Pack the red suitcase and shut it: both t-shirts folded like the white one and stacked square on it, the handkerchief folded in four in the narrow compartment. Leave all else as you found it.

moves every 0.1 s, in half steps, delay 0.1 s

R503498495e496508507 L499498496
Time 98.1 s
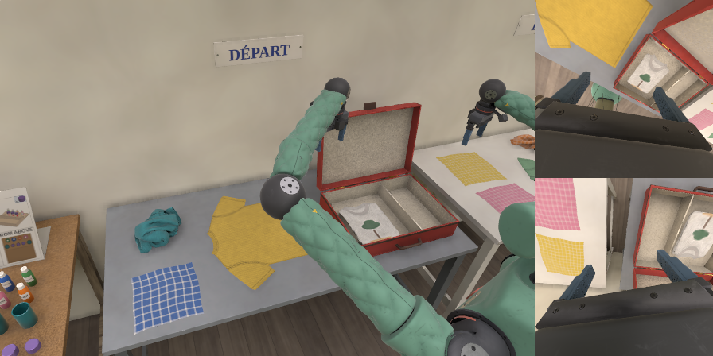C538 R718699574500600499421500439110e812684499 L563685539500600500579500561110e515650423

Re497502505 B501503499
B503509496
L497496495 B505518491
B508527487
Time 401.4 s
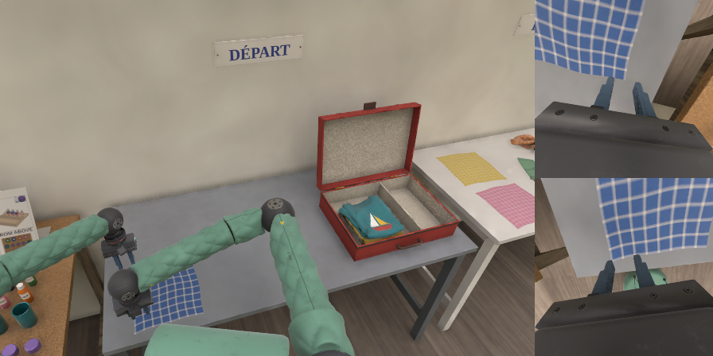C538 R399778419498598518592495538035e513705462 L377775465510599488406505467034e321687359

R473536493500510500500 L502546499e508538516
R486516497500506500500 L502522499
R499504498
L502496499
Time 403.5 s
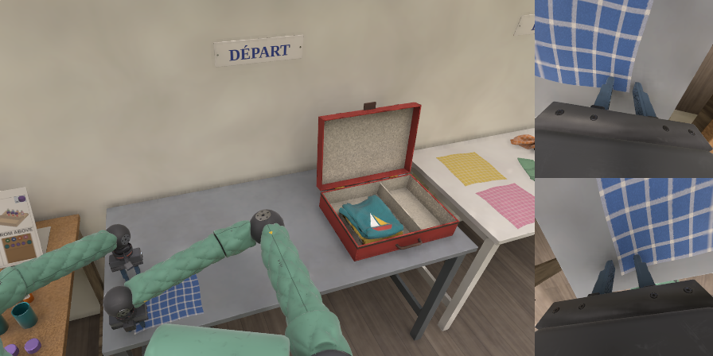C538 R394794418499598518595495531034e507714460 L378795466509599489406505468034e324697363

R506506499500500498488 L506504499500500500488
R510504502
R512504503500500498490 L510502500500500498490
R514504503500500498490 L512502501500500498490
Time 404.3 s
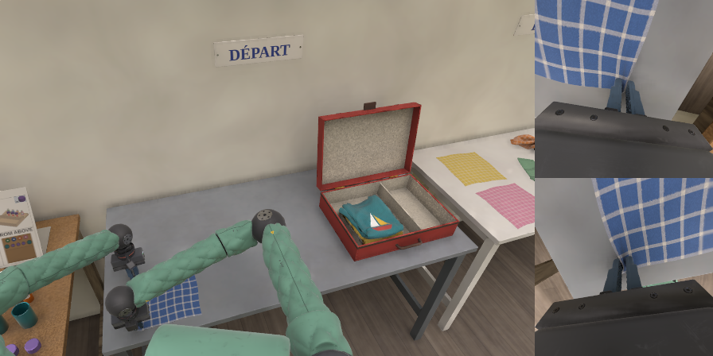C538 R396794419499598519595495531003e508714460 L380795467509599489406505467003e324697364

R508506502500500500495 L508502500498500500495
R508504502 L508502500
R508504502 L509502498500502500500
hold
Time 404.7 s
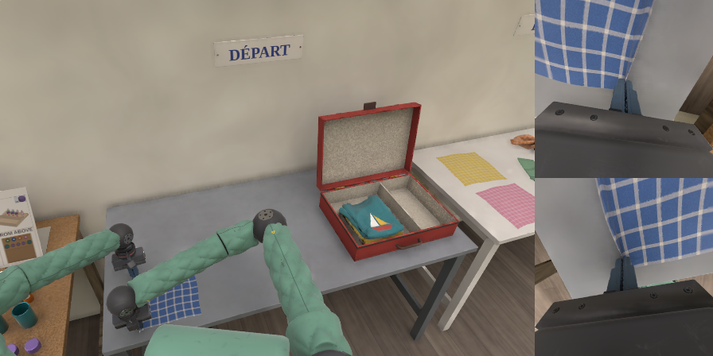C538 R397794419499598519595495532002e509714461 L380795467509599488406505467002e325698365

hold
hold
R508488500498500501500 L506484499499500504500
R510472502497500505500 L508466500497500505500
R514460503498498510500 L514456503496500507500e521478524
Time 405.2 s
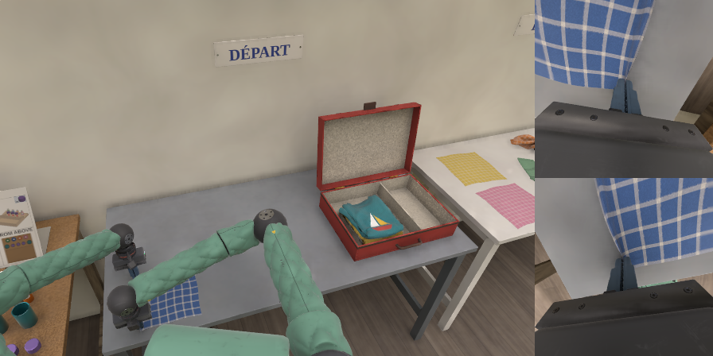C538 R398793419498598517595496532002e512714461 L381793467508599488405504468002e326696366

R516462502498498510500 L516460502498500510500
R520464503498500510500 L520464503498502510500
R523466506496500507500 L523466506496502509500
R529470509496500507500e544494506 L529470509496500509500
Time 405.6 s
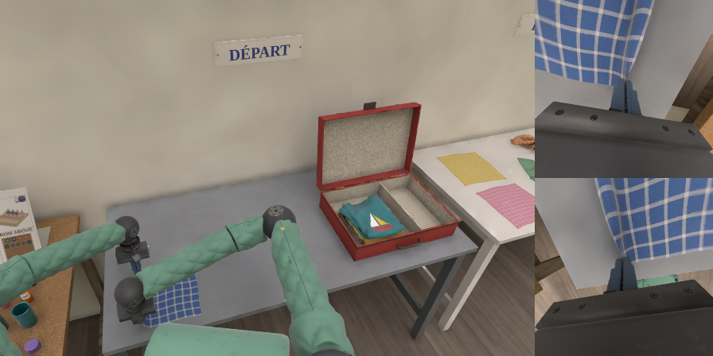C538 R401786420491598516595503532002e520711463 L384785468502599486405497468002e329690369

R533472510496498509500e550494506 L533472510498500510500
R535474510498498510500 L535474510498502510500
R538478511498500510500 L536478511498500510500
R540480514498500510500 L540480512498500510500
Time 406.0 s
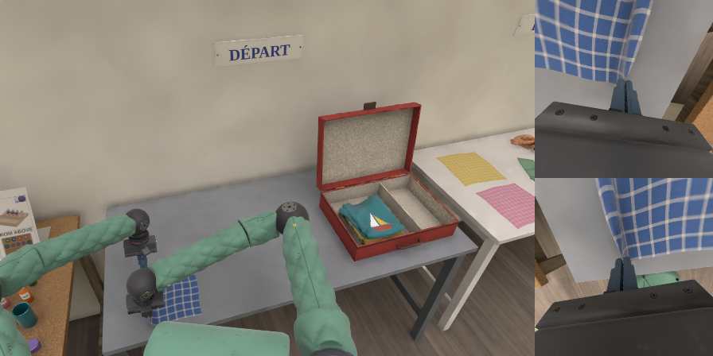C538 R407781422486598514594509533002e528709464 L390781470496599484405491469002e334686373

R542484514496500507500 L542484512498500508500
R544486513496500507500 L544488513496502507500e551500545
R544490513498498508500e568510500 L544490513496502509500
R546494513498498510500e569510496 L546492515498500510500
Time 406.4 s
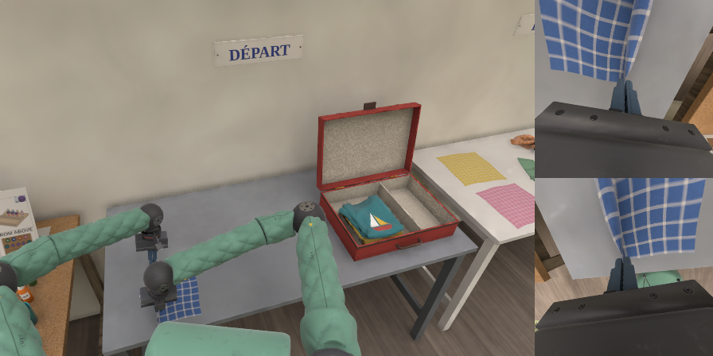C538 R415778425480597511593516533002e542710465 L398778473490598482406485469002e341683380

R546496515496500509500e571508494 L544496513498500510500
R544502513496500507500 L543504510498500508500
R540508512498500508500 L540506512498500508500
R536510511498498508500 L536508513498502508500
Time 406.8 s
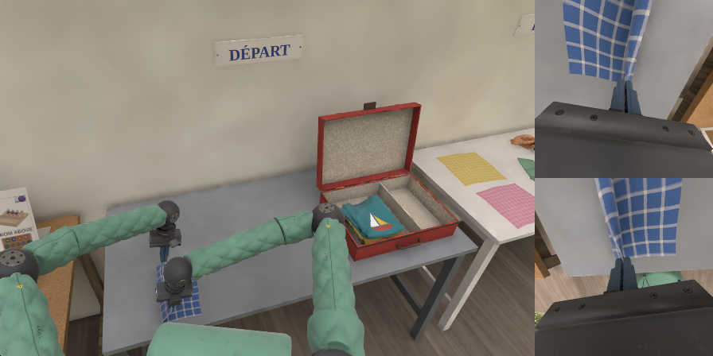C538 R425778429473596509592522533002e558711464 L408778476483596480407477470002e351682388

R536514511498498510500 L536512511496502509500
R535516510498500510500 L535516510498500510500
R533518510498500508500 L531518507498500508500
R527522508496500507500 L525522506498500508500e550522532
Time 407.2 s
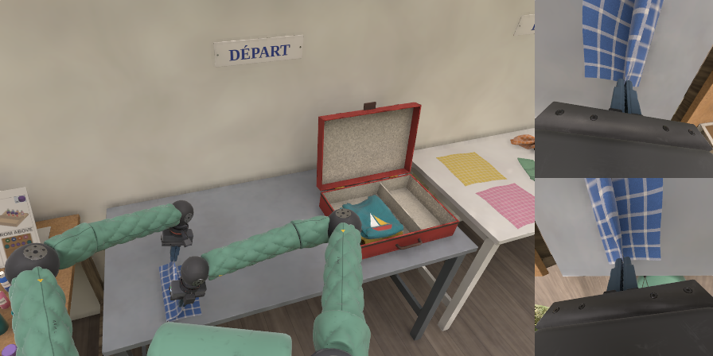C538 R433781432467594507590529533002e571715461 L416781480477595478409471471002e360684394

R521524505496498507500 L521524505498500508500
R519526505498498510500e536518486 L519524505498502510500
R516528504498500510500e532518487 L514526503498502510500
R510528500498500510500e526524488 L510528500498500508500
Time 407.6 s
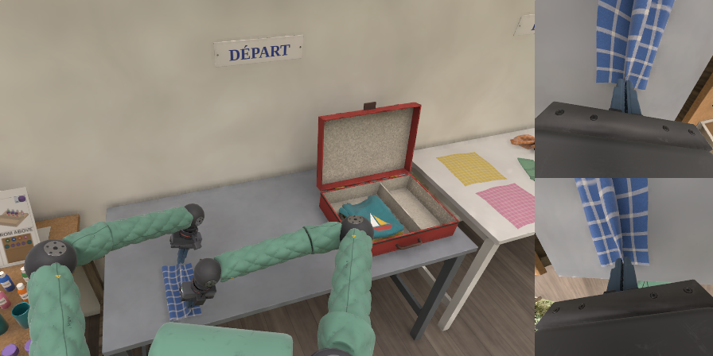C538 R439786434461592505588535533002e581719458 L421786481471593476411465472002e368686399

R504528499498500508500e521532489 L504528499498500508500
R500516498e510522494 L500514498
R499504498500500502500e500508498
L499498496500500500500
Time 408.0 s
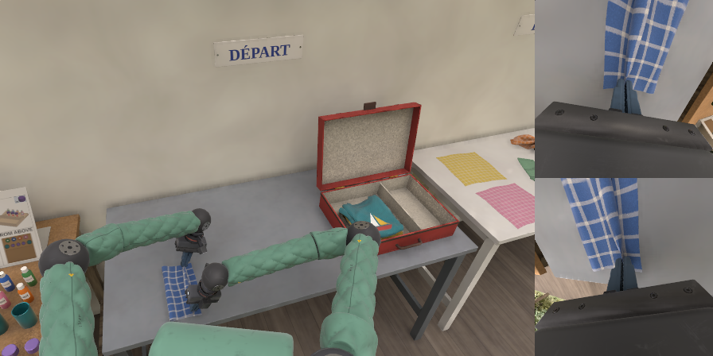C538 R440792434456590503586540533002e586723456 L423792482466591475413460473002e372689402

hold
hold
hold
R499498496 L497496497
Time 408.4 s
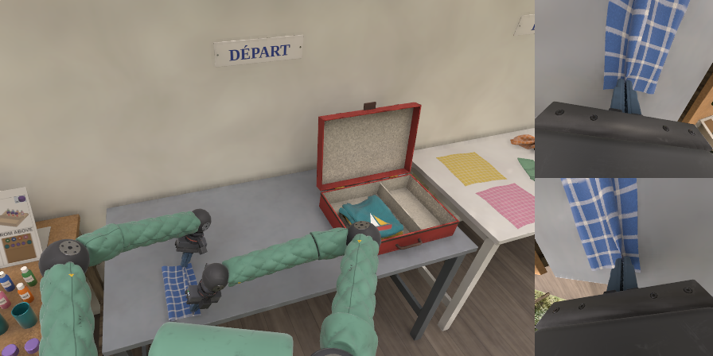C538 R440792434456590503585541532002e586723456 L423792482466591475413460473002e373689402

R497498495
hold
L499498498
hold
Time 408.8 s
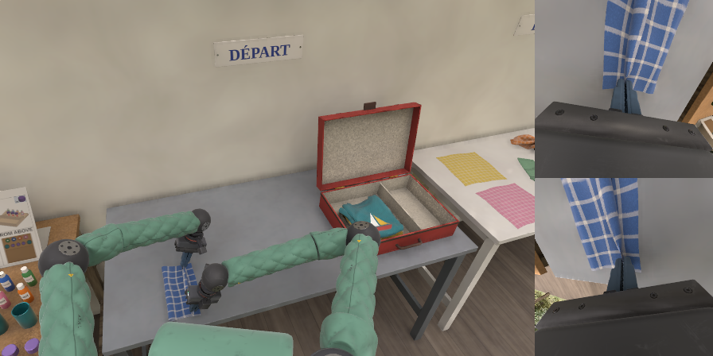C538 R440792434456590503585541532002e585723456 L423792482466591475413460473002e372689402

hold
R497496497497498512500 L501498496495502513500
R497496497492496525500 L501498496490502524500
R500498498491498529500 L504496499491502529500
R500498498492498523512 L500496498492502523512
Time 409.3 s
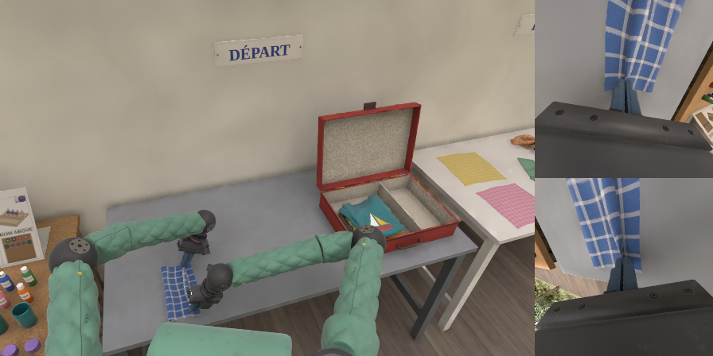C538 R440792434446584499580551532002e590725454 L423792482456585471417449476002e378690404

R497498495497498514500 L497498497495500513500
L497498497
hold
R500500498500500498500 L499498498502500499500
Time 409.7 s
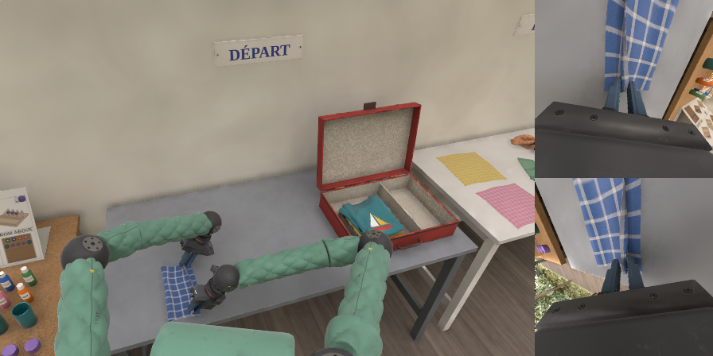C538 R439792434439579497575558532014e595729451 L423792482449580468422442478014e384690407

R506500499503502488500 L504498499505500489500
R512502503507502479500e471478518 L512500501507500479500e479514495
R514502503509502471500 L516500504510498474500e474514490
R519502505510502467500 L519500505511498470500e471522491
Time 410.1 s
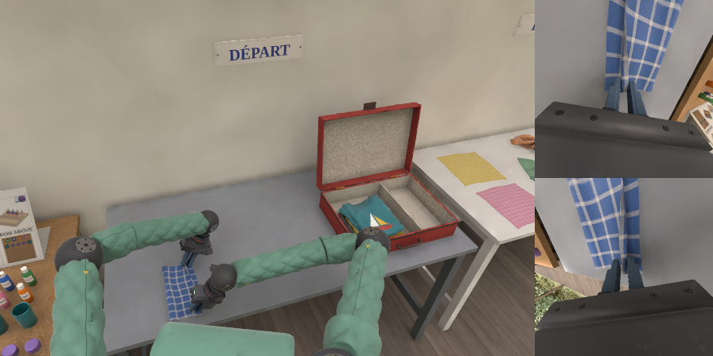C538 R441792434447585500580550532014e593726452 L425792482457586472417450476014e380690405

R525502506510504467500 L523502506512498468500e466530488
R529502507512504468500 L529500507512498468500e468536488
R533500508512502468500 L533498510510498467500e474536490
R533494508509502469503 L533494508509496469503e478532491
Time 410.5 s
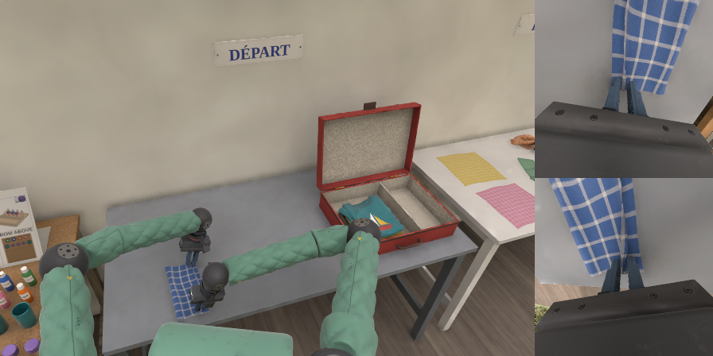C538 R447793436469595508590527533014e586720456 L430793484479595479408473471014e372693402

R522480503508498477500 L522480503509494478500
R511462498507494487507 L507460498507490487507
R505444495506486491500 L502440492505484489500
R508434494506478491500 L500430490505478489500e475484484
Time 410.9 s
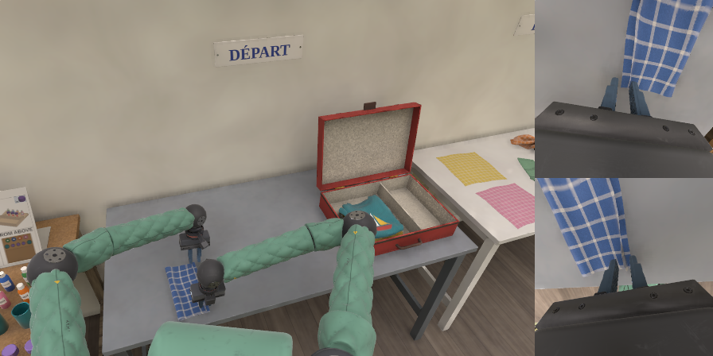C538 R451788437482598512592513537021e581714458 L434788485493598483407488465021e365694398

R506442493505474495500 L496436489507472489500e475482484
R508454494504470501505 L492446484504468491505
R508462492503468503500 L486456482504468493500
R508464494503468503500 L480460479503468495500
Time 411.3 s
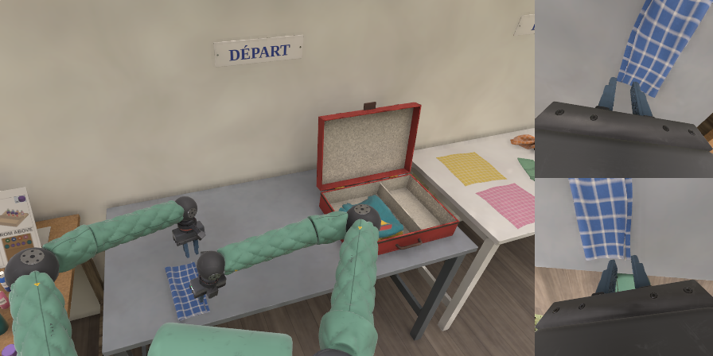C538 R453777436481597512583509555026e583706458 L433776483504599487416496446026e357688393

R504468493504468501500 L475462476503468495500e463494473
R504472491504470501504 L469466474504468493505e462492470
R505474489503468503500 L462470470504466493500e457494465
R506478491503468503503 L458476467504468493500e455498463
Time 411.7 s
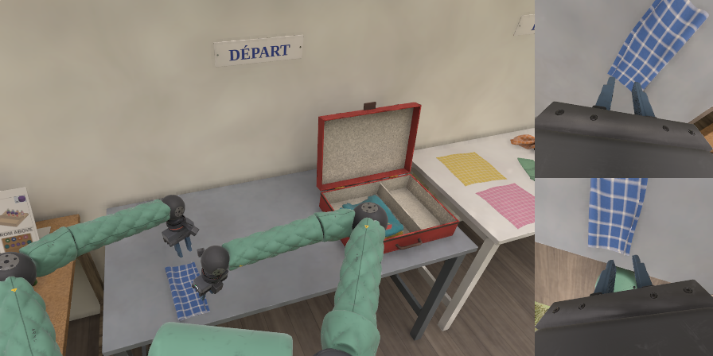C538 R454771435477597510567508573030e587703457 L427768478511599492432501427031e347683385

R504482491503468503500 L453480464504468493500e449502455
R504488491502470500500 L451484464502470492503e450504453
R504492493502476500500 L457490467501474494500e460506462
R501496494502482500500 L467494474501482496500e475506476
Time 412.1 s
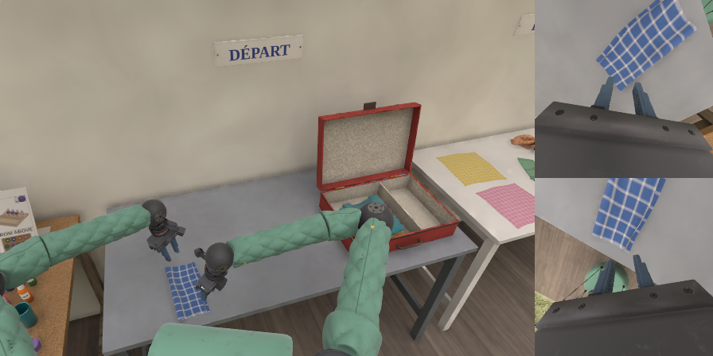C538 R455768434474596506549507587033e591701455 L417765471517598497451506413034e336681374

L483498486500490498500
R499498496
hold
hold
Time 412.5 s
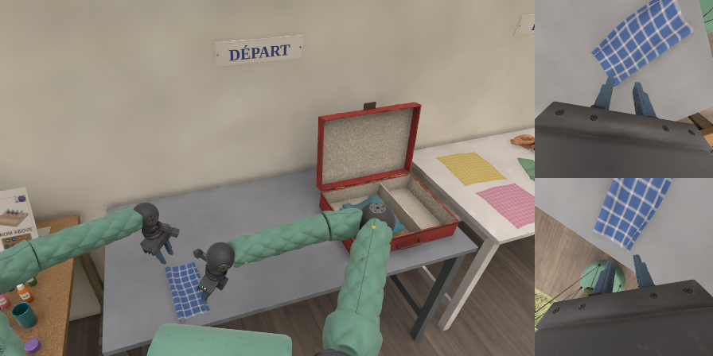C538 R455768433473596505544507590033e593701455 L414765469519598499456507410034e331680370

R500498498501492502500 L500498482501494496500
R502498499503484505500 L502498466501486494500
R502498499502478507500e514506493 L506498450502478490500
R502500499504472509500 L511500439501472486500
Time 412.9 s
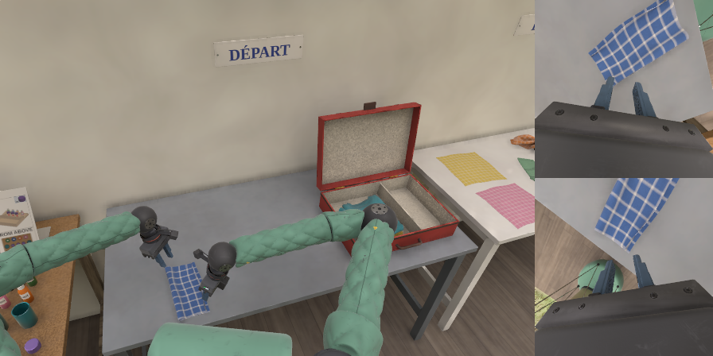C538 R456768433470595504534507594033e595702454 L415765463523597502465510407034e327680365

R502504500504468509500 L512506433502468484500
R502506500504468509500 L515510436501468486500e469518460
R499506504504468509500 L517510438501468486500e474512463
R500510502504468509500 L519510437501468486500e472514460
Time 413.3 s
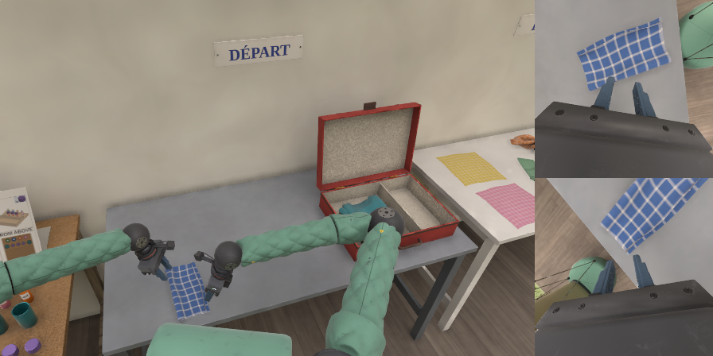C538 R456769434464593499513506599033e599703452 L418767451531595508487513402034e320682356

R498510501504468507500e505508497 L517512438499468485500e474516463
R495512503504468507500e500508500 L519516437499470485500e475518465
R486518505509468506500 L526522436496470489500e486516480
R481530504511470505500 L532534436492468490500e494514492
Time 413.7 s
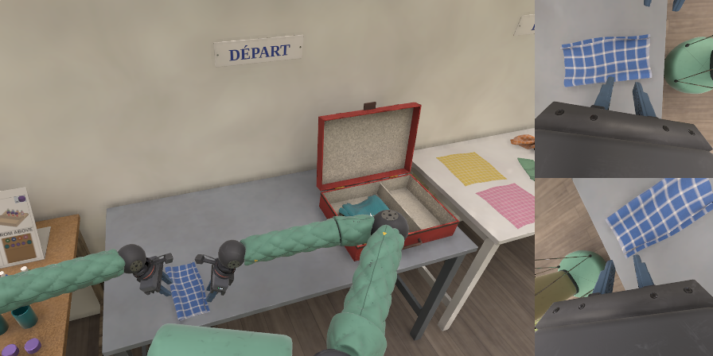C538 R455773435459591493486501599033e602706451 L423771436537591517514512402034e313683346

R475542502509472504500 L535548447490470491500
R472552497510474502500 L534556463489474493500
R476550496506484501500 L525554481495484497500
R485540494 L514544491
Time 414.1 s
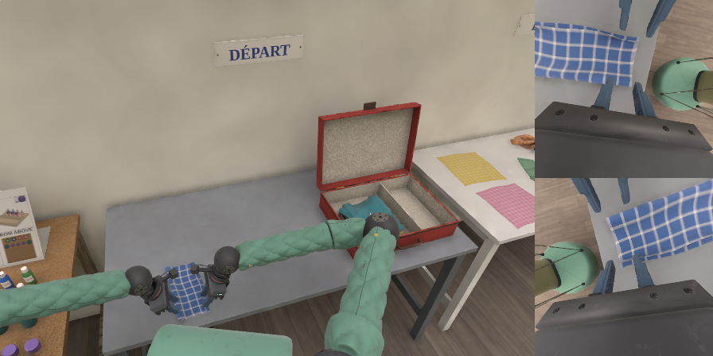C538 R450784436459591491469495595033e596711453 L430783429538591518533505406034e314688348

R493520494 L507524496
L503506497500500500500
hold
hold
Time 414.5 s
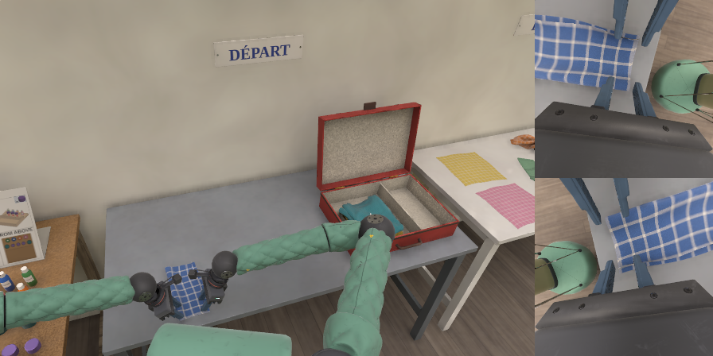C538 R449787435458590491469495595033e595713454 L431786428538590519533505406034e315690349

R497514495 L497514495e502508507
R494528492 L498532493
R496532493 L499534494
R499524496e489512504 L499526496
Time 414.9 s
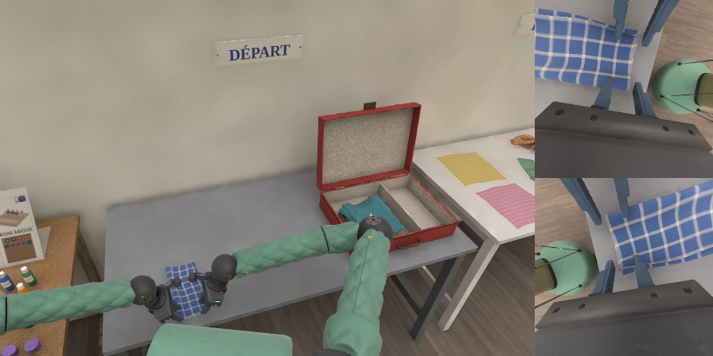C538 R448791434458591491469495595033e594714454 L430791428538590518533505406034e315691350

R501516496e489506504 L499516496
R499510496 L500510498
L500504498
R499504498500500500496 L500502498500500500495
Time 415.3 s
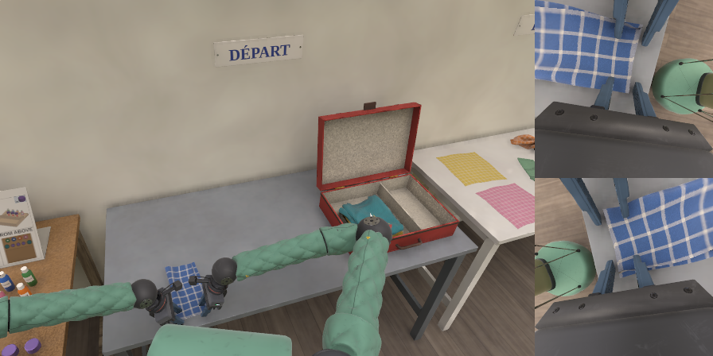C538 R448794434458590491469495595033e593716454 L430794428538590518533505406034e315694350

R498504500 L500502500
R498504501500500500490 L500504502500500500489
R497504503 L499502504
R497504503500500500490 L496502507500500500490
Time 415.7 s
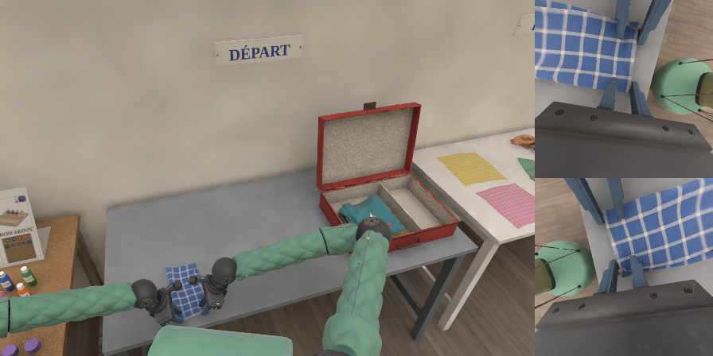C538 R448794435458590491469495595023e593716454 L430794427539590518533505406023e315694350

R497504503500500500490 L496502507502500500490
R498504501500500498497 L499502504502500500497
R498504501 L500502502
R498504501500500500494 L500502502500500500497
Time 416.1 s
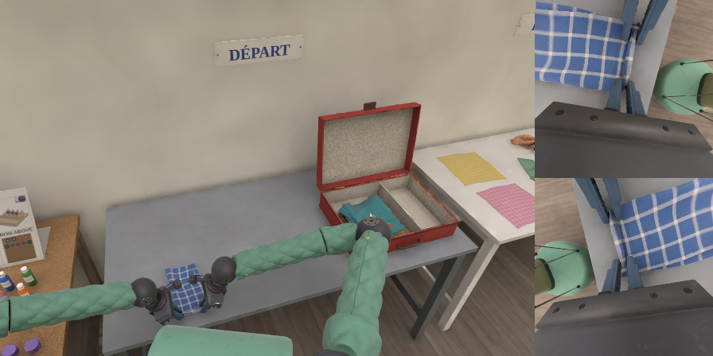C538 R448794436459591491469495595013e592716454 L430794429539590519533506406010e315694351

R500504502 L500502502
R499504504 L500502502500500500495
L498502501
R497504503 L498502501
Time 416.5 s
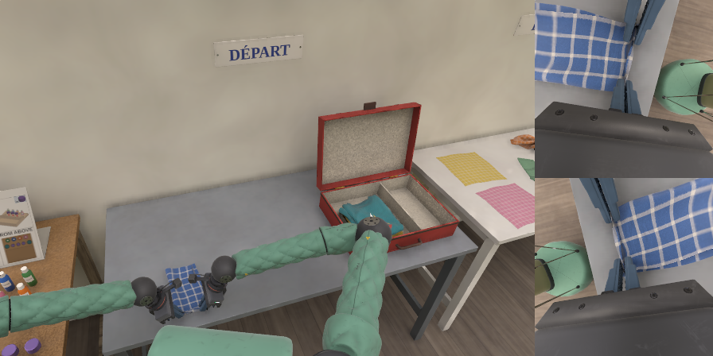C538 R447794436458590491468495595006e592716454 L430794430539590519533506406002e315695351

hold
hold
R500504500
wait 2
R500486502497500497500 L498484501494500499500
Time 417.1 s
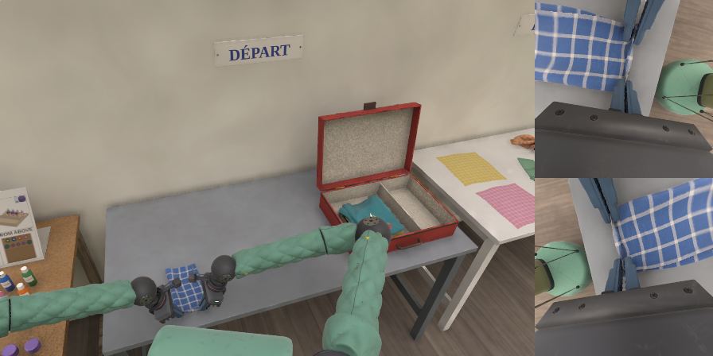C538 R447794437458590491468495595006e592716454 L429794430539590519533506406002e315695351

R497470503493500496500 L497466503490502498500e506482508
R494462507491498496495 L496458507490502498500e506480508
R496462509491498496500 L496460509492502498500
R492464515490498498500 L493464513490502498500
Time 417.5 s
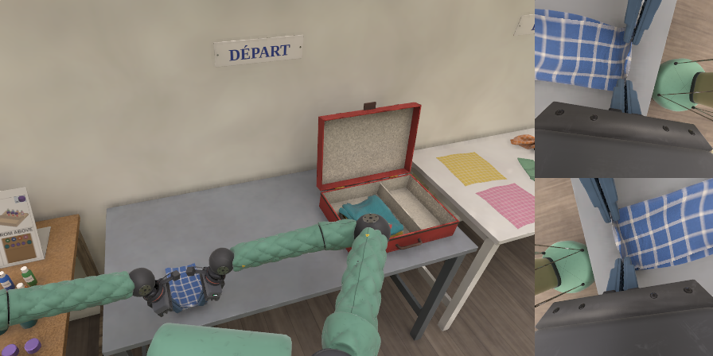C538 R446788439460591486468501595003e592713455 L429788432540591513532499405002e315691351

R491466520490498498500 L490466518491502496500
R488468524491498496500 L488468526491502496500
R487472528491498496500 L487472530490502498500
R484474531491498496500 L486474532490502498500
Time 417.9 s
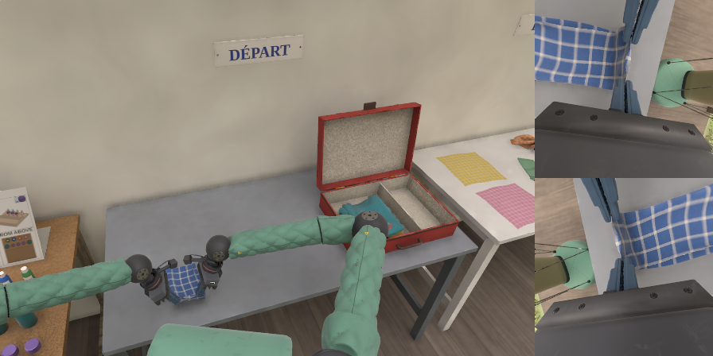C538 R444782443463590479466508594003e590711456 L427781437543590506530492405002e316690351

R484476533492498498500e471496511 L484478533491502496500e510512519
R483478537492498498500e469496511 L481480537491502496500e515512524
R482482539490498498500 L482482539491502496500
R482486541491498496500 L482486541490502498500
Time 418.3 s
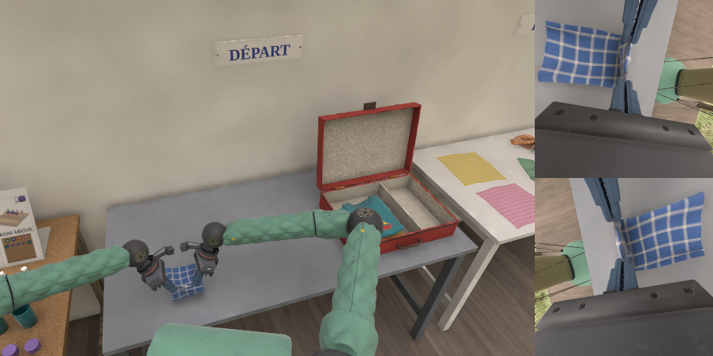C538 R441777452465589472465515592003e586709457 L423777445545589499528484405002e318691354

R480490540491498496500 L480492540490502498500
R480492540491498496500 L480494540492502498500e521520532
R482498541490498498500 L482498541493502496500e523522534
R482502539492498498500 L482500541493502496500e528524540
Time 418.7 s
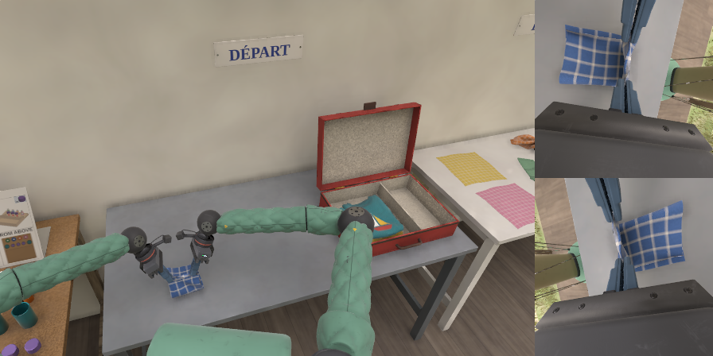C538 R437776461468588465464523590003e579710459 L419776454547588492526477406002e321694359

R482504539492498498500 L482504539490502498500
R483508537491498496500 L483510535490502498500
R483508535491498496500 L483510535493502496500
R485514529493498496500 L484516531493502496500
